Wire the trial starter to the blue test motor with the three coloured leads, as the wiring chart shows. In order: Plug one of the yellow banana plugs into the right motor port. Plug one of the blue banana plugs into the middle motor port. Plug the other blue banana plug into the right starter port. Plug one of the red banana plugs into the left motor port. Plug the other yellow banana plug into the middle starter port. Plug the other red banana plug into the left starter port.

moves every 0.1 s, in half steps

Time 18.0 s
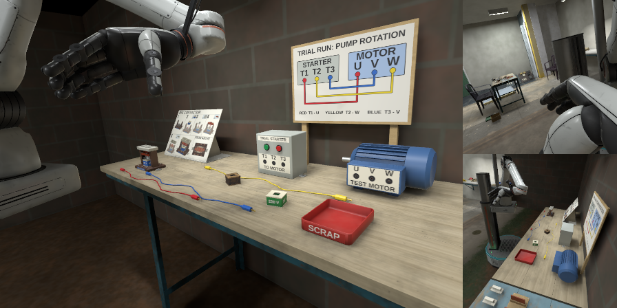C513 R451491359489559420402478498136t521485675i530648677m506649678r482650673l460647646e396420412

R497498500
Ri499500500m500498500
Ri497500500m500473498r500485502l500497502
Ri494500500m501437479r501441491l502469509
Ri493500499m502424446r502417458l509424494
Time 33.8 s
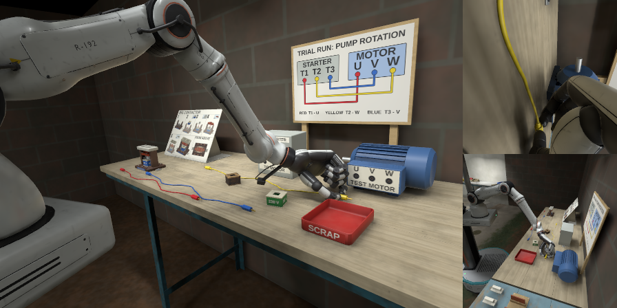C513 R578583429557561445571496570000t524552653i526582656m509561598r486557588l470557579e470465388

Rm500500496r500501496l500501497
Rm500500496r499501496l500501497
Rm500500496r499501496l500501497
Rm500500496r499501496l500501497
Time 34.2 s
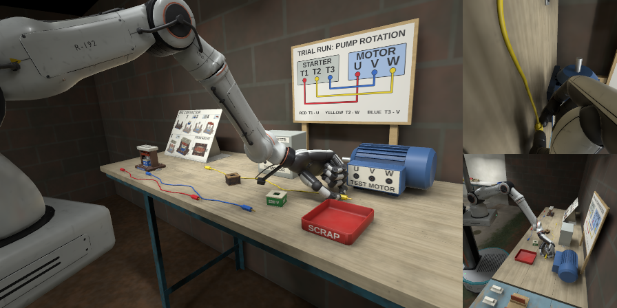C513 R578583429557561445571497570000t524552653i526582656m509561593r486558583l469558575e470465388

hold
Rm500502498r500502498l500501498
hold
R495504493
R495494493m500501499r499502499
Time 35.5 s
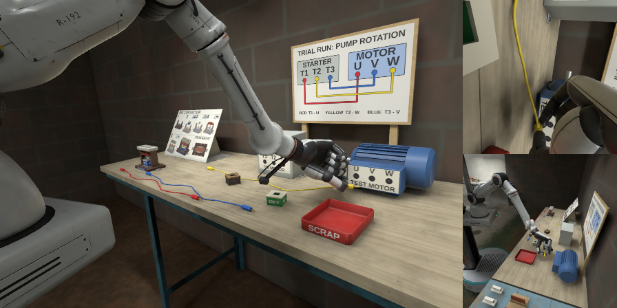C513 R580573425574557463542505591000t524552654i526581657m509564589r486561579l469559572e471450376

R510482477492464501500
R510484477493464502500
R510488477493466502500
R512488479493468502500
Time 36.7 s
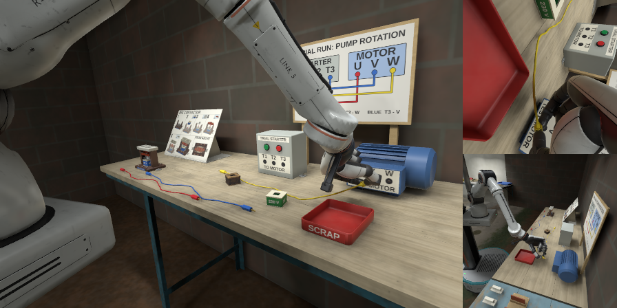C513 R590567415582554516466524591000t524552654i526581657m509564589r486561579l469559572e481446353

R522500482492464501500
R522502485492464501500
R524504489492464501500
R526506493492468501500
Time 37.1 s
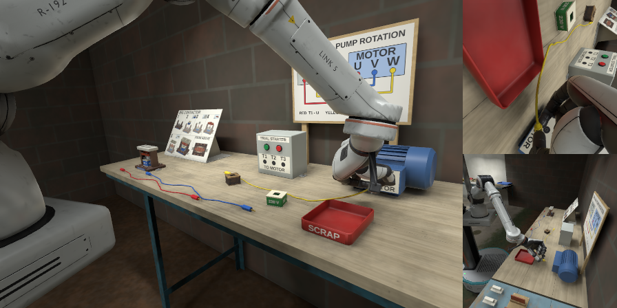C513 R595568413575556534443530577000t524552654i526581657m509564589r486561579l469559572e487453348

R526510500493472502500
R522510507494482501500
R520510511497490500500
R511504512
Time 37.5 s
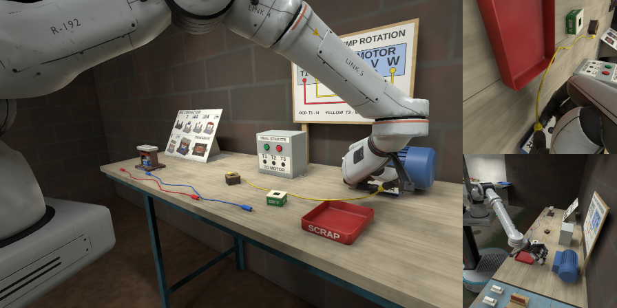C513 R599571415570559541433531568000t524552654i526581657m509564589r486561579l469559572e492464348

Rt501510496i502489494
Rt501508496i502490495
R498498499t500504498i501494497m500500499
hold
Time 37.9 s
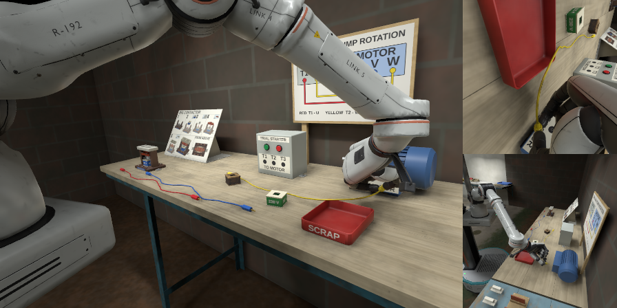C513 R600571415570558541434531568000t524551654i526581657m509564589r486561579l469559572e492465348

hold
R503496505501500498500i501495497
R512496514m500500501
R513496518501500498500
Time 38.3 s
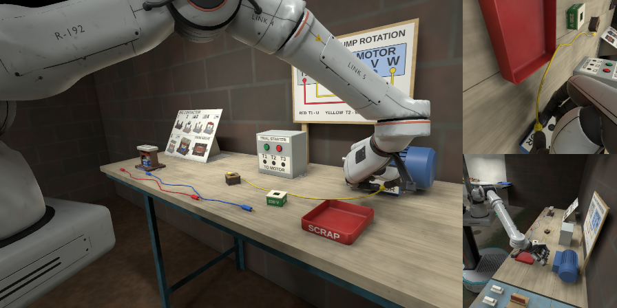C513 R602571417570558542434531568000t524551654i526581656m509564589r486561579l469559572e493467349

R512496514
R507496508
R502496501
hold
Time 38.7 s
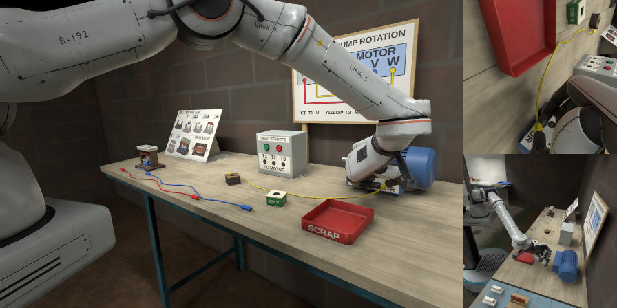C513 R603571419570558542434531568000t524551654i526581656m509564589r486561579l469559572e493469350

hold
hold
R499496502501502498500
hold
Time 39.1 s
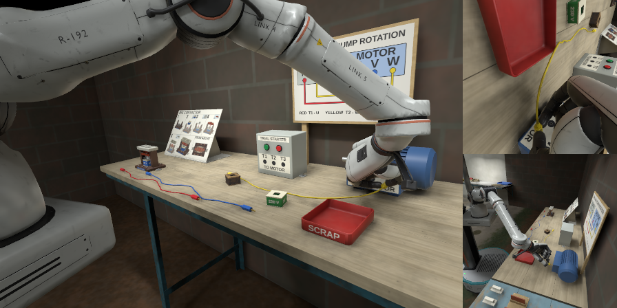C513 R604570419571557541435531569000t524551654i526581656m509564589r486561579l469559572e493469350

R500498503
R500498503
R502498504
R503496505
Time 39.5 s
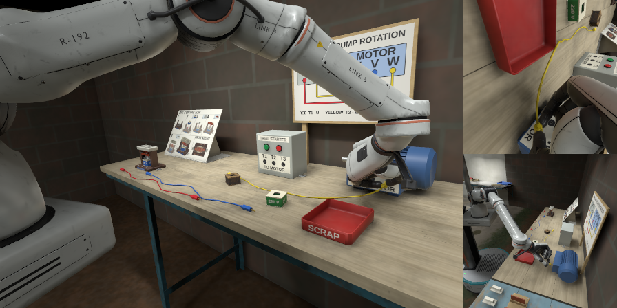C513 R604570420571557541435531569000t524551654i526581656m509564589r486561579l469559572e494470350

hold
hold
hold
R500498500t501507498i501492497
R502498501t501507497i501492496
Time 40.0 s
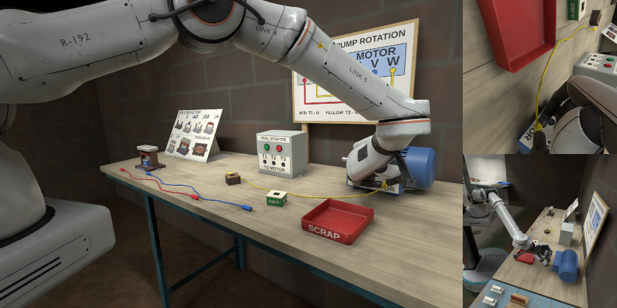C513 R605570420571557541435531569000t524551654i526581656m509564589r486561579l469559572e494471350

R500498503t501508497i502491496
R502496504t501510496i502489495
R502496504t501512495i502487494
R503496505t502514494i503486492
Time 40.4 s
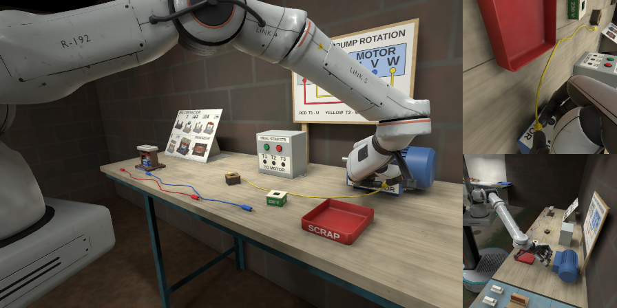C513 R605570421571557541435531569000t524552654i526581657m509564589r486561579l469559572e494472350

R507494508t502516493i503484491
R508492509t503518492i504482490
R508492509t503518491i504481489
R511494512t502518491
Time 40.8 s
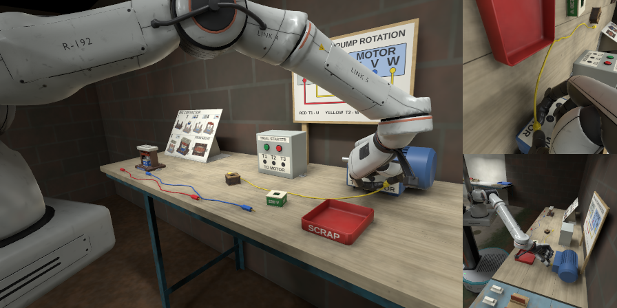C513 R607570422571557541435531569000t525552653i532580656m509564589r486561579l469559572e494473351

R512498514
R516494515
hold
hold
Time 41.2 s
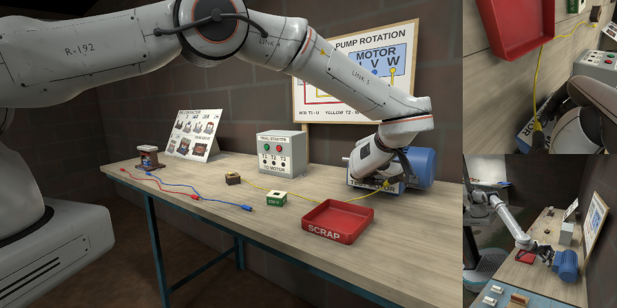C513 R607570423571557541435531569000t525551654i526580656m509564589r486561579l469559572e495476352

R503496502
R500496497
R497496495
R497496495
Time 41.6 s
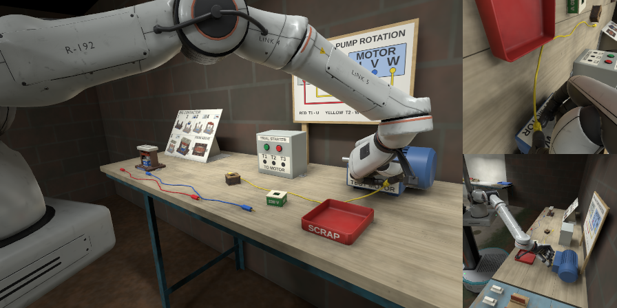C513 R607570423571557541435531569000t525552654i526580656m509564589r486561579l469559572e495475351

R497496495t502517491i504483490
Rt502518491
Ri500481489
Ri493483489
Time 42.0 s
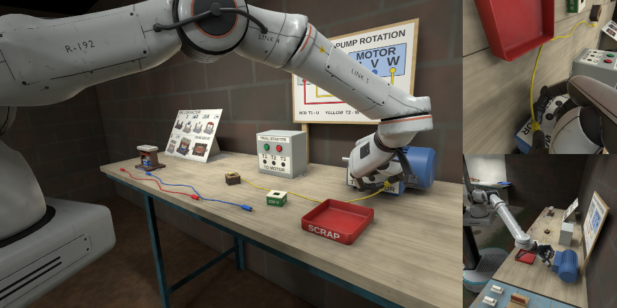C513 R608569423571557541435531569000t525552654i536579656m509564589r486561579l469559572e494474351

Rt503518491
hold
Rt504512494i498486491
Rt501503499i499497499
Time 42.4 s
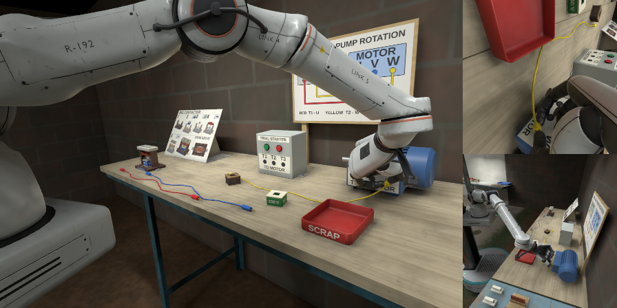C513 R607570423571557541435531569000t523552654i531580657m509564589r486561579l469559572e494474351

Rt500499500i500501500
R497496498t500498500i501501500
Rt500498500i501501500
Rt500497500i500502499
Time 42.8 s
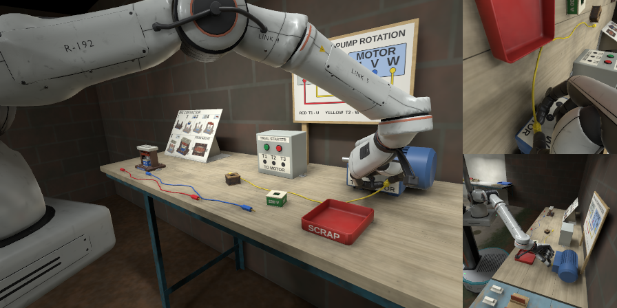C513 R607570423571557541435531569002t523551654i532582657m509564589r486561579l469559572e494474351

Rt501494500i498506499m500499506r500498505l501498504
Rt501495500i496507499m500499508l500498504
Ri495504500m500500508r500497509l501497508
Rm500500508r500499506l500499505
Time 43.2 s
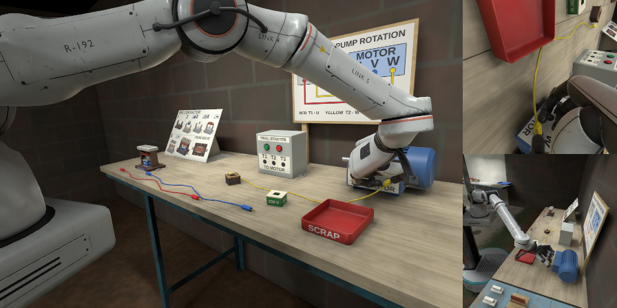C513 R607570423571557541435531569010t524545654i527589657m509563598r486558587l469556579e494474351

Ri497499500m500499507r500500505l501500504
Rm500499506r500500503l501500502
R496494499r500500503l501500502
R491486495l500500502
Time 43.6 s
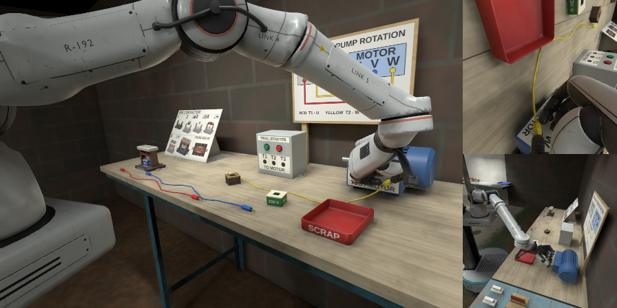C513 R607569423571557541435531569009t524545654i525589656m509562605r486558592l470556582e494474351

R483474489500502500500r500499502l500500502
R468460482500506500500
R455450477503512500500r500499501l501499501
R445450476504520501500
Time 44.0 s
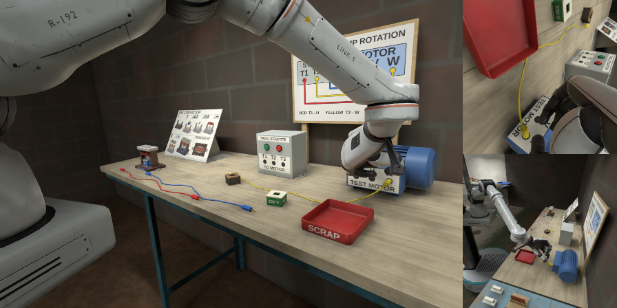C513 R601562419573556538439531573009t524545654i525589656m509562605r486557593l469556584e490459350

R439454477506528502500
R434462483509532502500
R430470485510534500500
R426478490507534501500
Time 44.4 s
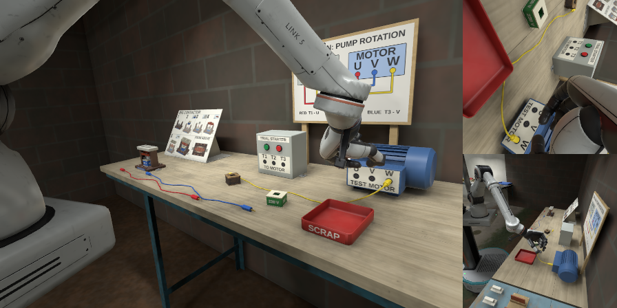C513 R586553414581554521461525589009t524545654i525589656m509562605r486557594l470555584e477439349

R428482494507532501500
R431486496507530501500
R434490499507528501500
R438492501506528499500
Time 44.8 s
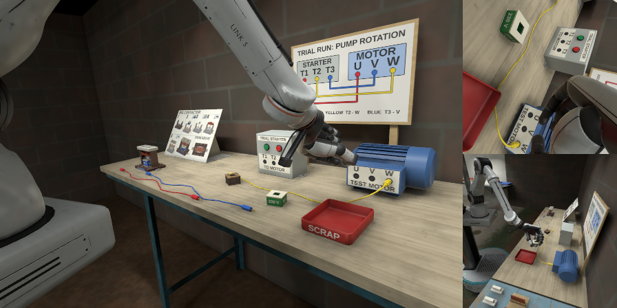C513 R571551413584554505482519596009t524545654i525589656m509562605r486557594l470555584e465428351

R439496503506526499500
R439496505506526499500
R439498505506526499500
R438500507506526499500
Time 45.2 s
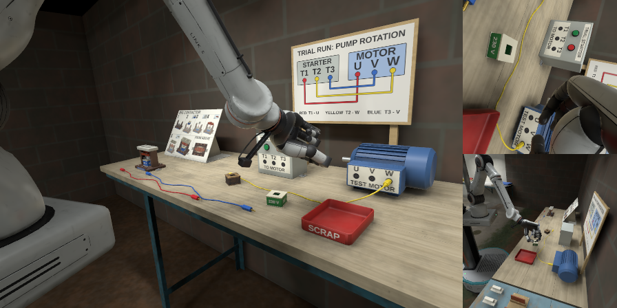C513 R558551413583555491501514599009t524545654i525589656m509562605r486557594l470555584e456423354

R437502509506526499500
R434502512506526499500
R429506512506528499500
R428508514507530498500
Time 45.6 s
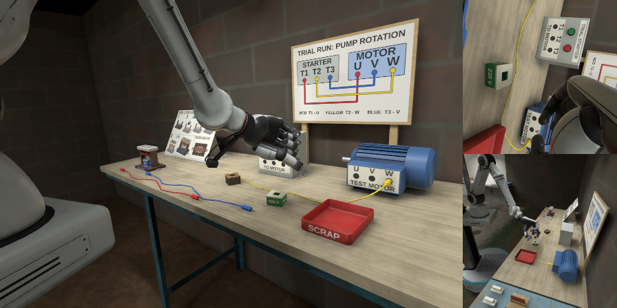C513 R543552415580556478521509597009t524545654i525589656m509562605r486557594l470555584e448421360

R424512516508532499500
R419516518507532501500
R414522521506534499500
R410526526507536498500
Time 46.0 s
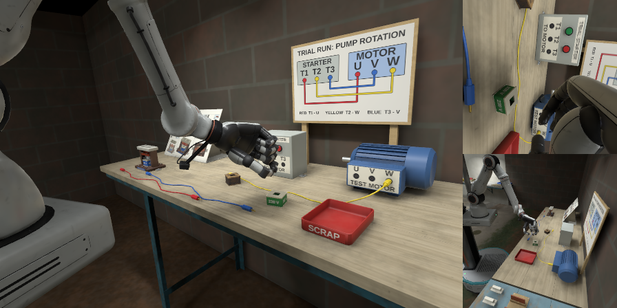C513 R527556418574557464541504591009t524545654i525589656m509562605r486557594l470555584e441422370

R412534527508538499500
R418538526508536499500
R433544523506532499500
R449546519506528499500
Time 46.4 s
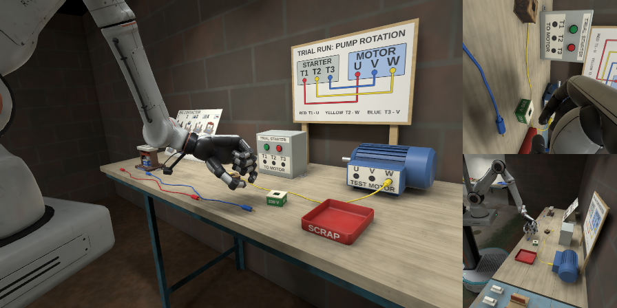C513 R509564423563560450563499578009t524545654i525589656m509562605r486557594l470555584e433429384

R470542512506522499500
R487534507503514500500
R495518503502508501500
hold
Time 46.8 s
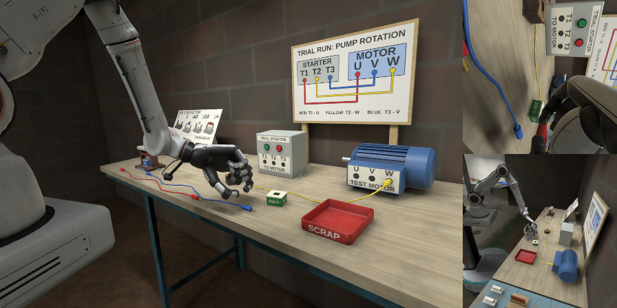C513 R504572425556561444572497569009t524545654i525589656m509562605r486557594l470555584e432436392

hold
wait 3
R501500498
R504500498
hold
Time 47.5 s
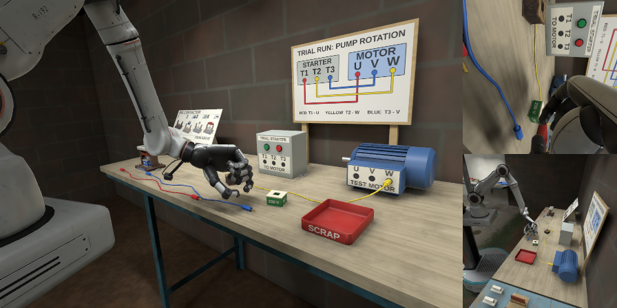C513 R504572425556561444572497569009t524545654i525589656m509562605r486557594l470555584e433437392

hold
hold
R502508494
R506518489
R508534486
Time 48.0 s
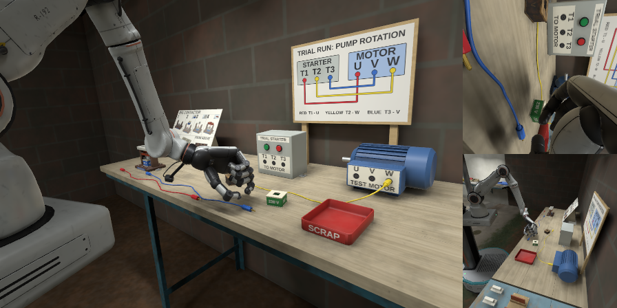C513 R505574424556561444572497569009t524545654i525589656m509562605r486557594l470555584e434438393

R508542486502498501500
R506538489
R503526492
R501516496
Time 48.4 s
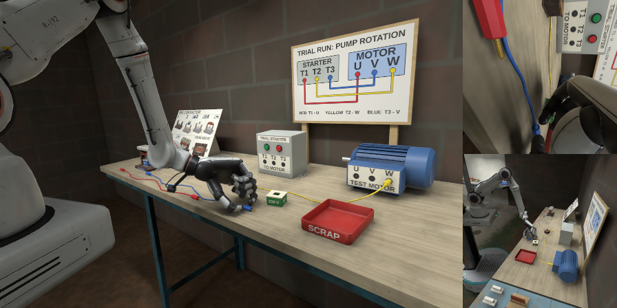C513 R506582422556562445572498570009t524545654i525589656m509562605r486557594l470555584e436443396

R500510497
R498506499t501500501
Rt502500501
hold
Rt503500501
Rt502502501i500497500
Rt502504501i501495500
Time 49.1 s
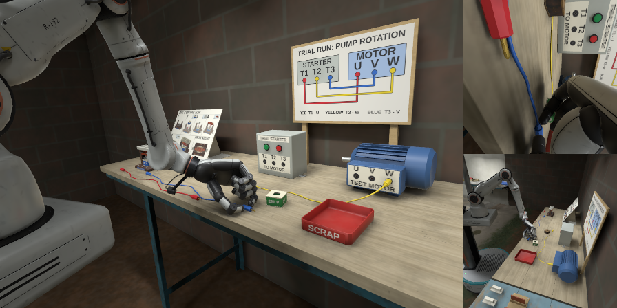C513 R506583422556562445572497570009t523545654i525588656m509562605r486557594l470555584e436444396

hold
Rt502504500i501494500
hold
Rt502503500i501494499
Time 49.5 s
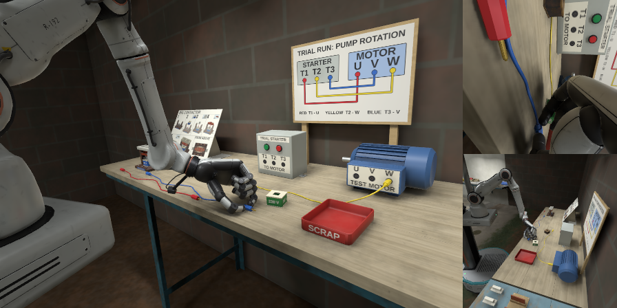C513 R507583422556562445572497570004t523549655i525586658m509562605r486557594l470555584e436444396

Rt501503500i501493499
hold
Rt501503500i501494499
Rt501499500i500498499
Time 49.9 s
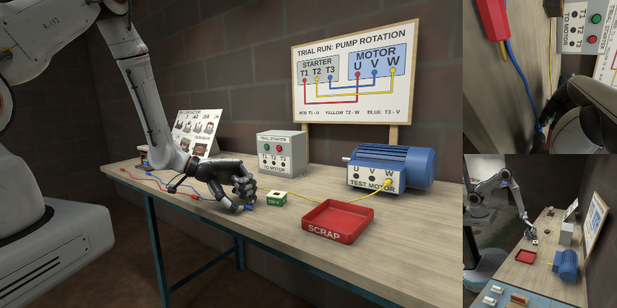C513 R507583422556562445571497570001t523551655i525584658m509562605r486557594l470555584e436444396

Rt501503498i501494497m500500499r500500498l500500499
Rt502508495i502489494m500499495r500500496l501500496
Rt503512494i503485492r500500496l501501496
Rt502511495m500500495r500500496l501501496
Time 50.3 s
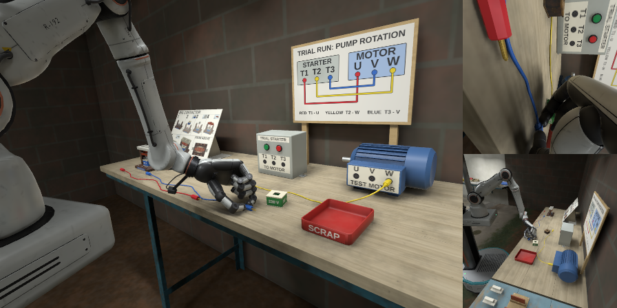C513 R507583422556562445572497570000t524552653i526582656m509561601r486557590l470556581e436444396

Ri502487494m500500495r500500496l501501496
Rr500501496
Rm500500496r500501496l500501497
Rm500500496r500501496l500501497
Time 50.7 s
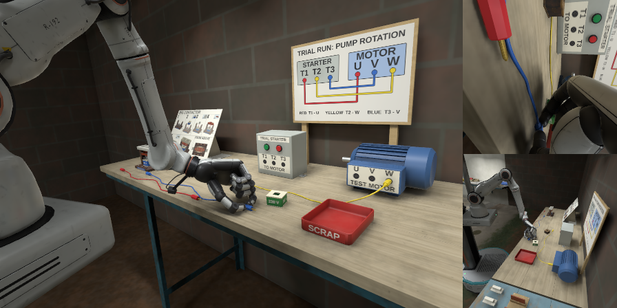C513 R507583422556562445572497570000t524552653i526582656m509561596r486557585l470557577e436444396

hold
Rm500501496r499501497l500501497
hold
Rm500502498r499502498l500501498
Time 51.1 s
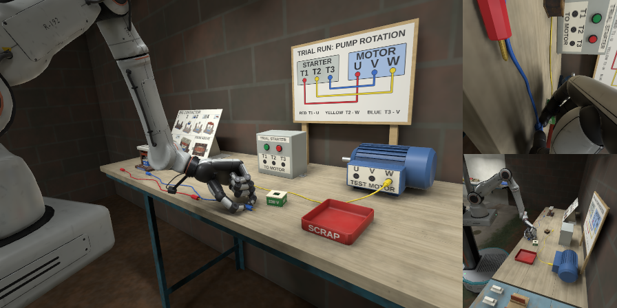C513 R507583422556562445572497570000t524552653i526582656m509562590r486558581l469558573e436444396

R499498494
R499488494
R507466495498494499500m500501499r500502499l500501500
R514448496496488499500t502507497i502491496
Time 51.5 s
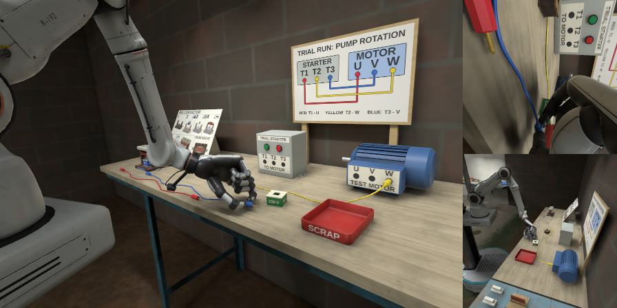C513 R508578422558561446569498572000t524552654i526582656m509564589r486561580l469559572e436441394

R523444493493478499500t501506498i501492497
R533446491490470500500t501507497i502491496
R543452488489466501500t501509496i502490495
R546458488490466500500t501511495i502489494
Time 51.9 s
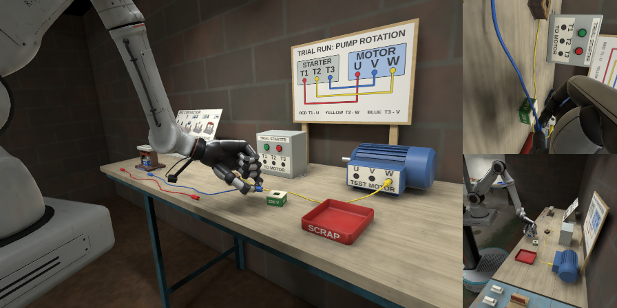C513 R516567421569557456551504586000t524552654i526581657m509564589r486561580l469560572e438431383

R548466487490466500500t501512494i502488493
R548470487490466500500
R551476487492466501500
R554478487492464501500i502488494
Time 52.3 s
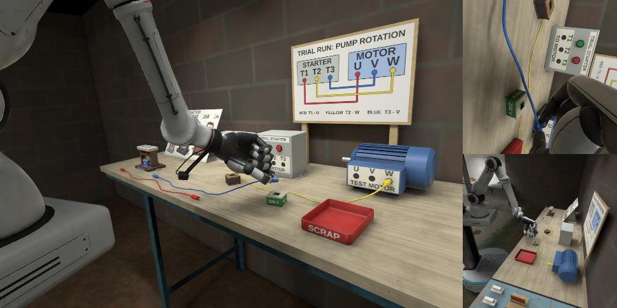C513 R527561419579554471528511595000t524552654i526581657m509564589r486561580l469560572e443425372

R555482485492464501500
R557486486492466501500
R560490486492466501500
R558492488492466501500
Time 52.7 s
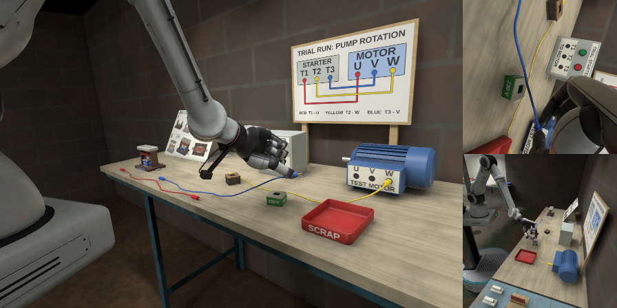C513 R540558417584552488502519598000t524552654i526581657m509564589r486561580l469560572e450423362

R558494488492468501500
R557496489492470501500
R557500489492470501500
R557502489493470502500
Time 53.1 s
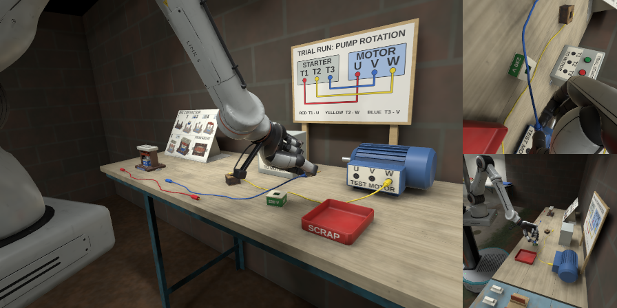C513 R553558416585552504480527594000t524552654i526581657m509564589r486561580l469560572e457424356

R557504492493472502500
R559506493492472501500
R561508497492470501500
R567512500492470501500
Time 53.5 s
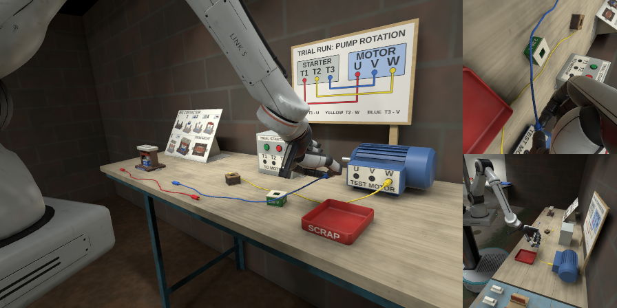C513 R566559416583553519460532586000t524552654i526581657m509564589r486561580l469560572e466430352

R573516502490468503500
R579522510489466501500
R584528516490466500500
R574530523492474501500
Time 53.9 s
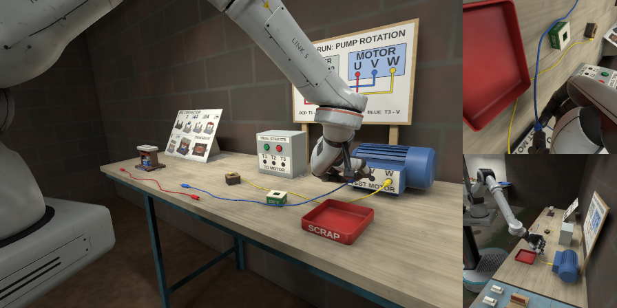C513 R582564419577555533442538572000t524552654i526581657m509564589r486561580l469560572e480444352

R561528526493482499500
R542518528497490498500
R525512523
R512504514501500498500
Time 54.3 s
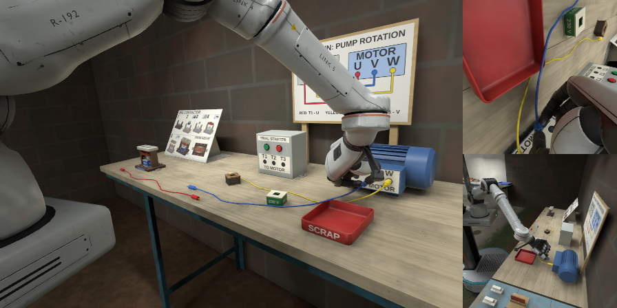C513 R592570424573557538435540565000t524552654i526581657m509564589r486561580l469560572e487457354

hold
Rt501508496i502492496r500500499
Rt500505498i501495498l501500499
hold
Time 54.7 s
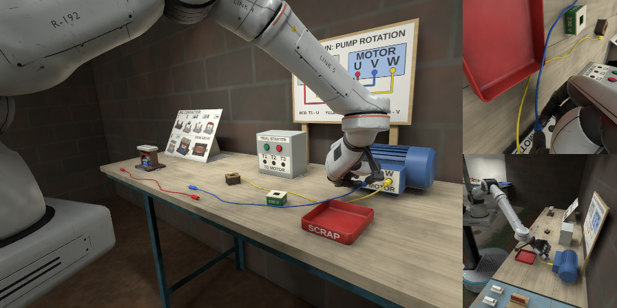C513 R593570425573556538436540565000t524552654i526581657m509564589r486561579l469560572e488458354

Rl501500500
hold
R494496501
hold
R497496500
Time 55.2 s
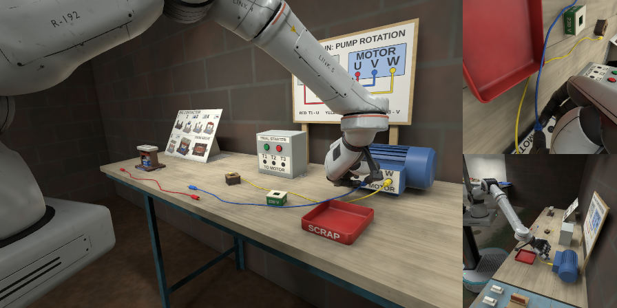C513 R592570425573556538436540565000t524552654i526581657m509564589r486561579l469560572e487458354

hold
hold
R508498506
R517500511499500502500
